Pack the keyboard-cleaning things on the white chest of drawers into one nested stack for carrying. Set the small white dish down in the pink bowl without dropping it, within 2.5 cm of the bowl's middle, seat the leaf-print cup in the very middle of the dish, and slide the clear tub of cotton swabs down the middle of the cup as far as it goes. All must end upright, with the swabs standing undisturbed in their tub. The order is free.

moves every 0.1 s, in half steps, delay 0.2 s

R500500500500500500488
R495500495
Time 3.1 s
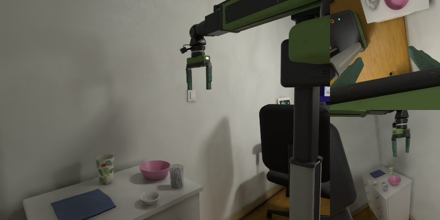C505 R540498510500600500438500579110e552431488

R488500486
R472500468
R456500450
R439500431
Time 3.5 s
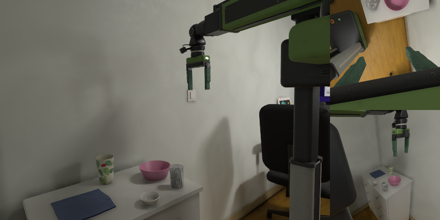C505 R539498509500600500438500579098e551431487

R424500417
R416500406
R412500401
R413500400
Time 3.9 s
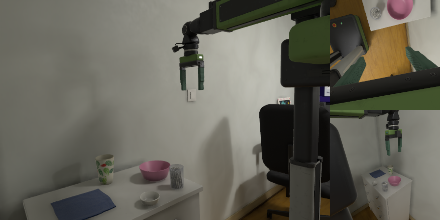C505 R529498498500600500438500579098e544431478

R412500401
R410500401
R410500401
R411500399
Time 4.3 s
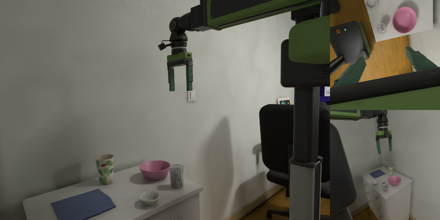C505 R514498481501600501438500579098e532431464

R413500400
R413500400
R412500401
R415500408
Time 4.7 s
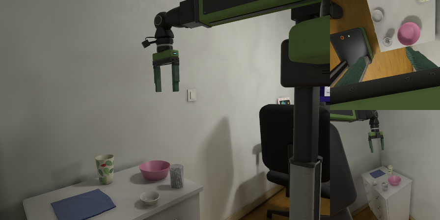C505 R499498464501600501438500579098e520431451

R423500415
R438500433
R456500450
R474500470
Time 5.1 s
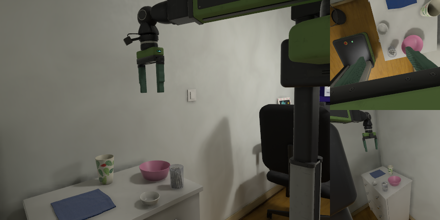C505 R485498449501600501438500579098e508431438

hold
hold
hold
hold
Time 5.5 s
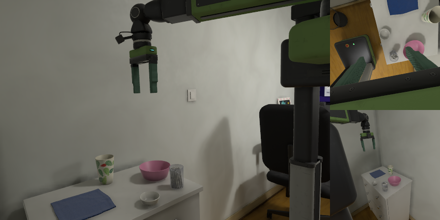C505 R481498444500600500438500579098e503431433

hold
R500504500
R500510500e500512500
R500520500e500520500
R500530500e500530500
R498540500e500540500
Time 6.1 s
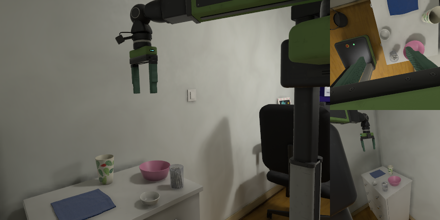C505 R481499444500600500438500579098e503433433

R498548500e500548500
R498556500e500552500
R500564498e500556500
R500570498e500558500
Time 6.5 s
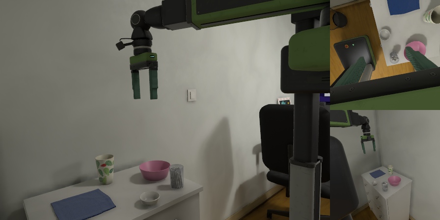C505 R481505444500600500438500579098e503438433

R500572500e500558500
R500570500e500558500
R500570500e500558500
R500570500e500558500
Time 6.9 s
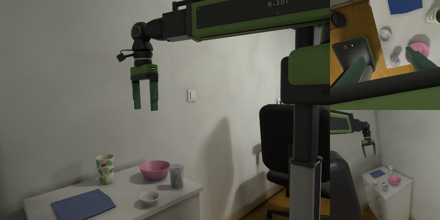C505 R481515444500600500438500579098e503448433

R500572500e500558500
R500572500e500558500
R500572500e500558500
R500572500e500558500
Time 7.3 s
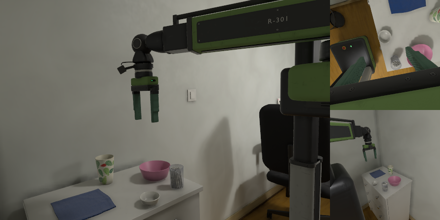C505 R481525444500600500438500579098e503458433

R500572500e500558500
R500570500e500558500
R500570500e500558500
R500570500e500558500
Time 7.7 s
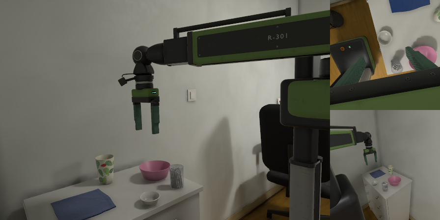C505 R481535444500600500438500579098e503468433

R500570500e500558500
R498572500e500558500
R498572500e498558500
R500572500e500558500
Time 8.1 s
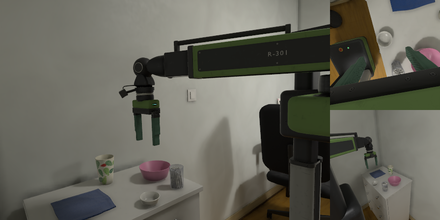C505 R481545444500600500438500579098e503478433

R500570498e500558500
R500572498e500558500
R500570500e500558500
R500572500e500558500
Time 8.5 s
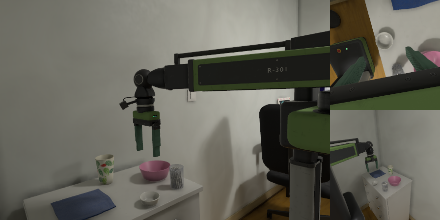C505 R481555444500600500438500579098e503488433

R500572500e500558500
R500570500e500558500
R500570500e500558500
R500572500e500558500
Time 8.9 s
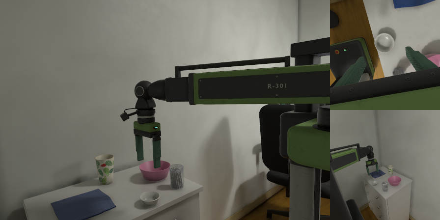C505 R481565444500600500438500579098e503498433

R500570500e500558500
R498570500e500558500
R498564500e500558500
R500558500e500558500
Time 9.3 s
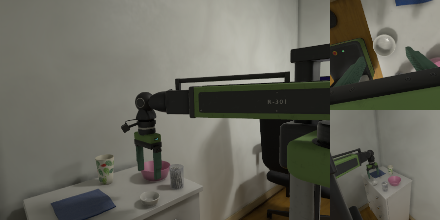C505 R481575444500600500438500579098e503508433

R500546500e500548500
R500534500e500534500
R500520500e500520500
hold
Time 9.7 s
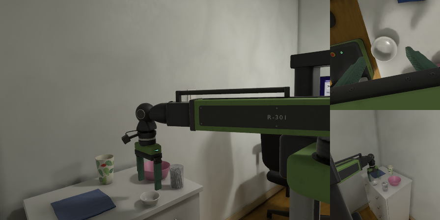C505 R481584444500600500438500579098e503517433

hold
hold
hold
R500504500
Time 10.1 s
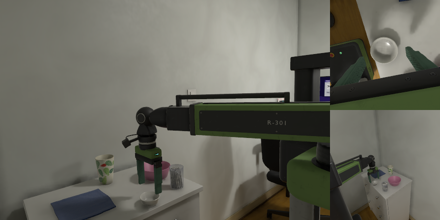C505 R481587444500600500438500579098e503520433

R500520500e500520500
R500538500e500538500
R500552500e500550500
R500554500e500554500
R498544500e500544500
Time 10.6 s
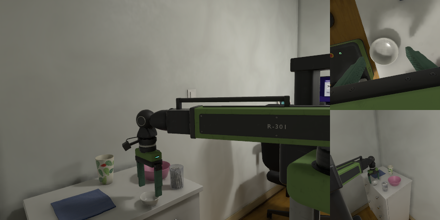C505 R481590444500600500438500579098e503522433

hold
hold
hold
R500500498500500500472
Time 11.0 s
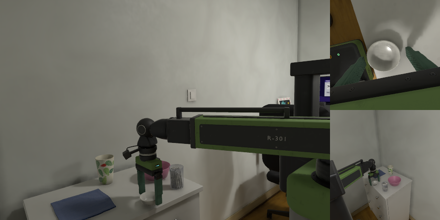C505 R481597444500600500438500579098e503530433

hold
hold
hold
R500500500
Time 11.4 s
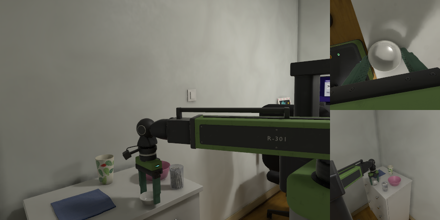C505 R481597444500600500438500579075e503530433

R500500500500500500494
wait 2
R500498500
R500488500e500488500
R500472500e500472500
R500452500e500456500
R500436500e500446500
R500430500e500442500
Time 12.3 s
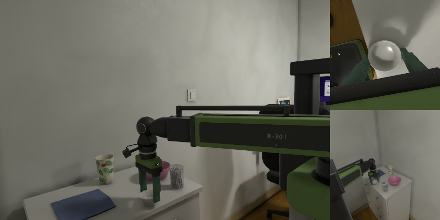C505 R481595444500600500438500579075e503529433

R500428500e500442500
R500430500e500442500
R500440500e500442500
R500458500e500458500
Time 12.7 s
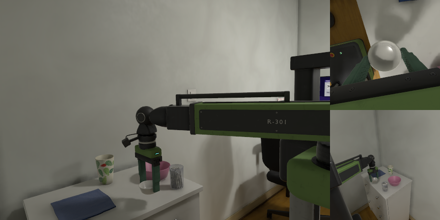C505 R481585444500600500438500579075e503519433

hold
hold
hold
R500500512
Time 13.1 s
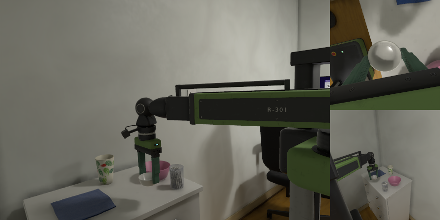C505 R481578444500600500438500579075e503511433

R502500527
R503500553
R504500577
R504500605
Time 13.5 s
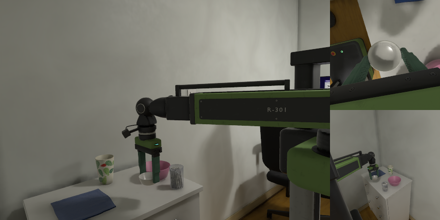C505 R481579447500600500438500578075e503512434

R506500624
R508500634
R508500638
R508500638
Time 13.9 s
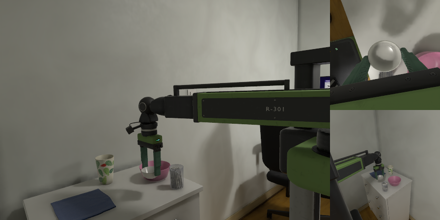C505 R482579464500600499438501578075e503511448

R508500636
R507500626
R507500610
R505500583
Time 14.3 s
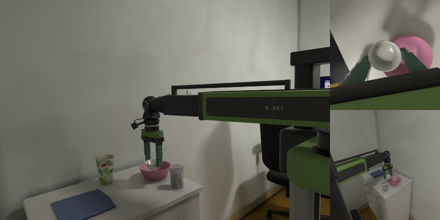C505 R483579487500600499438501578075e502511469

R502500557
R502500533
hold
hold
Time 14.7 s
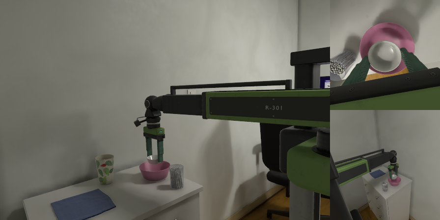C505 R484579501500600500438500579075e502511483

hold
hold
R498504498
R498516498e500518500
R500536500e500534500
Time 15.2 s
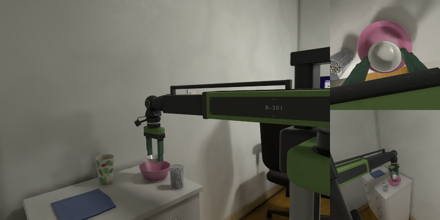C505 R484579502500600500438500579075e502511484

R500554500e500550500
R500564500e500558500
R500566500e500558500
R500558500e500558500
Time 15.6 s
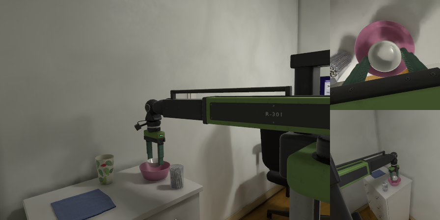C505 R484584502500600500438500579075e502516484

R500544500e500544500
hold
hold
hold
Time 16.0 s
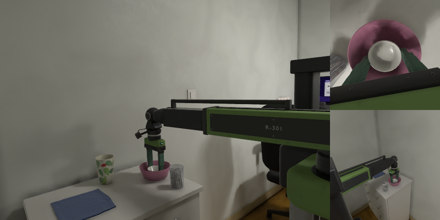C505 R484593502500600500438500579075e502526484

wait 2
R500502500
R500504500
R500506500
R500508500
R500510500
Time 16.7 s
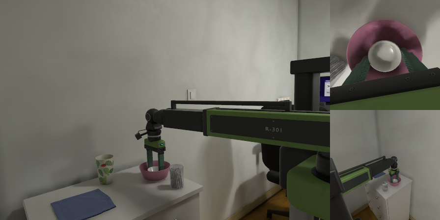C505 R484594502500600500438500579075e502527484

R500510500
R500510500
hold
R500504500
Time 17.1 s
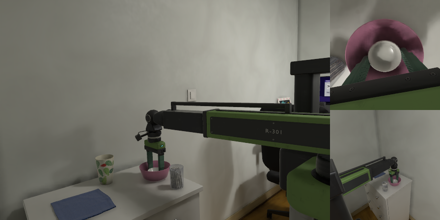C505 R484595502500600500438500579075e502528484

hold
hold
R500502500500500500514
hold
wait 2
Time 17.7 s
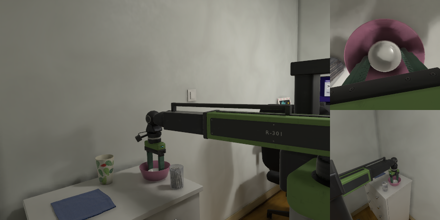C505 R484596502500600500438500579075e502529485

hold
hold
hold
hold
hold
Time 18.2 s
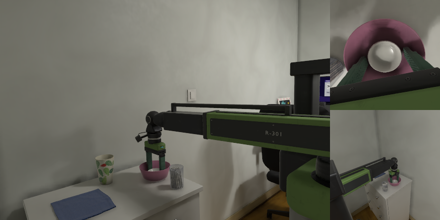C505 R484597502500600500438500579089e502530484

hold
R498496500
R498486500e498486500
R500470500e498470500
R500452498e500456500
R500436498e500446500
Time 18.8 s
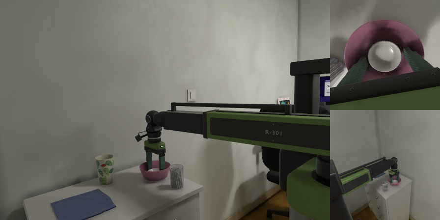C505 R484596502500600500438500579089e502529484

R500428500e500442500
R500430500e498442500
R500430500e500442500
R500428500e500442500
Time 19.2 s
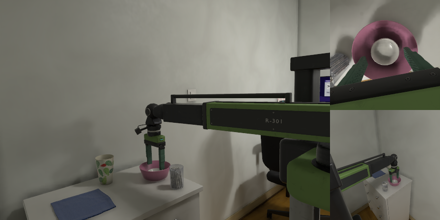C505 R484587502500600500438500579089e502521484

R500430500e498442500
R500430500e498442500
R500432500e498442500
R500440500e498442500
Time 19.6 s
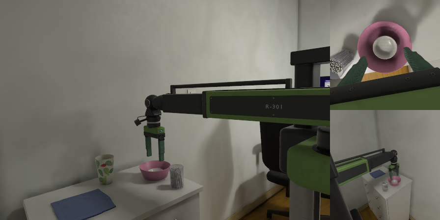C505 R484577502500600500438500579089e502511484

R500454500e498454500
hold
hold
hold
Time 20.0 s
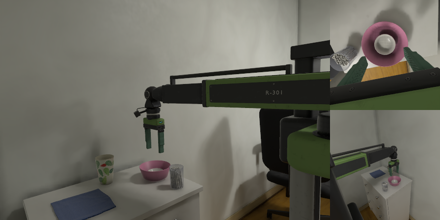C505 R484567502500600500438500579089e502501484

R486500498500500500515
R472500496
R444498493
R421498489
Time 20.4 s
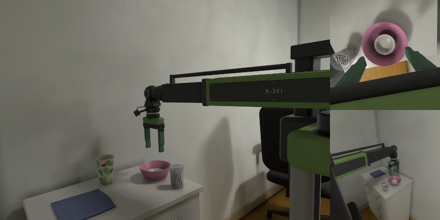C505 R483567502500600500438500579102e502500484

R395500484
R377500482
R365500480
R361500481
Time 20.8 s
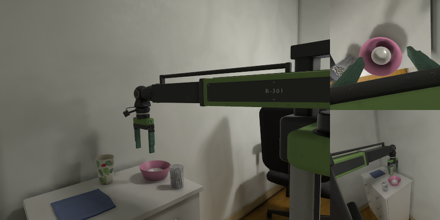C505 R470567500500600500438500579104e491500484

R359500481
R361500481
R373500483
R391500483
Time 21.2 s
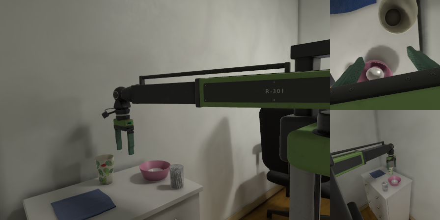C505 R447567497501600500438500579104e469500482

R417500487
R443500492
R468500496
hold
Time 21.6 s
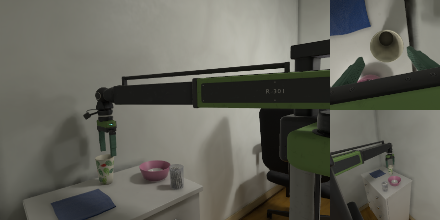C505 R429567495501600500438500579104e451500481

hold
hold
R498502500
R498510500e500512500
R500526500e500526500
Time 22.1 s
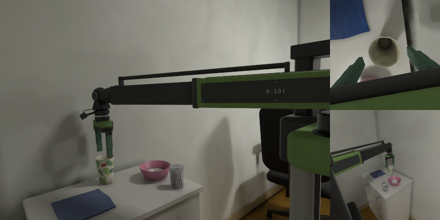C505 R426567494500600500438500579104e448500481

R500542500e500542500
R500548500e500550500
R500542500e500542500
hold
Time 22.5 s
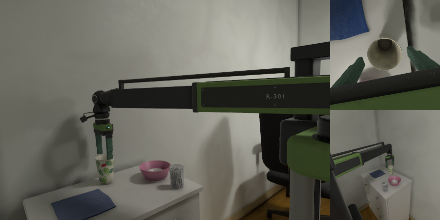C505 R426571494500600500438500579104e447503481

hold
hold
hold
R500500500500500500473
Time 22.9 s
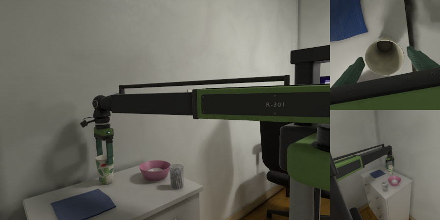C505 R426576494500600500438500579104e448508481

hold
hold
hold
hold
hold
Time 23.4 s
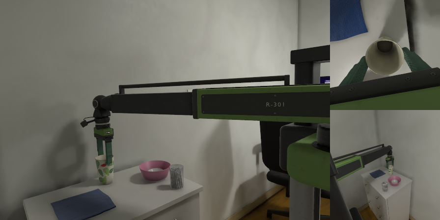C505 R426575494500600500438500579083e448508481

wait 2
R500498500
R500488500e498488500
R500470500e498470500
R500450500e498456500
R500434500e498444500
R500428500e498442500
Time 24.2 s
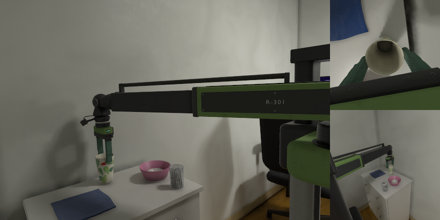C505 R426573494500600500438500579083e448507481

R500428500e498442500
R500432500e498442500
R500442498e498442500
R500460498e498460500
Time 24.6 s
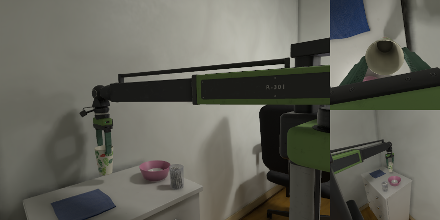C505 R426563494500600500438500579083e448497481

hold
R498496500
hold
hold
